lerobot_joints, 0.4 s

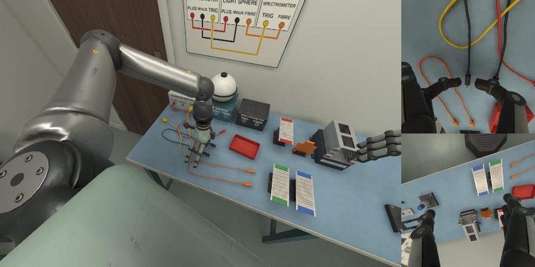R joints -36 141 51 107 -79 38 57, 496 -260 1170, 0 0 -100, 0 100 0, 126, tips 0 -75 145, 23 74 147, 0 74 147, -23 74 147. L joints 102 48 -120 114 -65 4 -26, 443 239 885, -8 -7 -99, 100 0 -8, 22, tips 0 21 129, 23 -102 130, 0 -19 130, -23 -102 129. Torso joints 756. Base. Head 33 51. Camera 118 42 1476, 52 34 -78, 55 -84 0
{"right_j1.pos": -36.0, "right_j2.pos": 141.1, "right_j3.pos": 51.2, "right_j4.pos": 106.7, "right_j5.pos": -78.7, "right_j6.pos": 37.6, "right_j7.pos": 57.4, "right_grip.pos": 100, "right_thumb_x.pos": 0.0, "right_thumb_y.pos": -75.3, "right_thumb_z.pos": 145.1, "right_index_x.pos": 23.0, "right_index_y.pos": 73.6, "right_index_z.pos": 146.7, "right_middle_x.pos": 0.0, "right_middle_y.pos": 73.6, "right_middle_z.pos": 146.7, "right_ring_x.pos": -23.0, "right_ring_y.pos": 73.6, "right_ring_z.pos": 146.7, "left_j1.pos": 101.7, "left_j2.pos": 48.3, "left_j3.pos": -120.5, "left_j4.pos": 114.3, "left_j5.pos": -65.4, "left_j6.pos": 4.3, "left_j7.pos": -26.0, "left_grip.pos": 18, "left_thumb_x.pos": 0.0, "left_thumb_y.pos": 20.8, "left_thumb_z.pos": 129.1, "left_index_x.pos": 23.0, "left_index_y.pos": -101.8, "left_index_z.pos": 129.9, "left_middle_x.pos": 0.0, "left_middle_y.pos": -19.1, "left_middle_z.pos": 130.4, "left_ring_x.pos": -23.0, "left_ring_y.pos": -102.3, "left_ring_z.pos": 129.2, "t1.pos": 755.5, "forward.pos": 0.0, "left.pos": 0.0, "turn_left.pos": 0.0, "pan.pos": 33.1, "tilt.pos": 51.1}

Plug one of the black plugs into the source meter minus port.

{"right_j1.pos": -35.9, "right_j2.pos": 141.1, "right_j3.pos": 51.2, "right_j4.pos": 106.8, "right_j5.pos": -78.7, "right_j6.pos": 37.6, "right_j7.pos": 57.4, "right_grip.pos": 100, "right_thumb_x.pos": 0.0, "right_thumb_y.pos": -75.3, "right_thumb_z.pos": 145.1, "right_index_x.pos": 23.0, "right_index_y.pos": 73.6, "right_index_z.pos": 146.8, "right_middle_x.pos": 0.0, "right_middle_y.pos": 73.6, "right_middle_z.pos": 146.8, "right_ring_x.pos": -23.0, "right_ring_y.pos": 73.6, "right_ring_z.pos": 146.8, "left_j1.pos": 98.2, "left_j2.pos": 47.5, "left_j3.pos": -121.3, "left_j4.pos": 112.9, "left_j5.pos": -63.0, "left_j6.pos": 1.1, "left_j7.pos": -26.8, "left_grip.pos": 4, "left_thumb_x.pos": 0.0, "left_thumb_y.pos": 16.3, "left_thumb_z.pos": 126.9, "left_index_x.pos": 23.0, "left_index_y.pos": -100.6, "left_index_z.pos": 130.5, "left_middle_x.pos": 0.0, "left_middle_y.pos": -11.0, "left_middle_z.pos": 127.3, "left_ring_x.pos": -23.0, "left_ring_y.pos": -100.0, "left_ring_z.pos": 131.2, "t1.pos": 755.5, "forward.pos": 0.0, "left.pos": 0.0, "turn_left.pos": 0.0, "pan.pos": 33.1, "tilt.pos": 51.1}
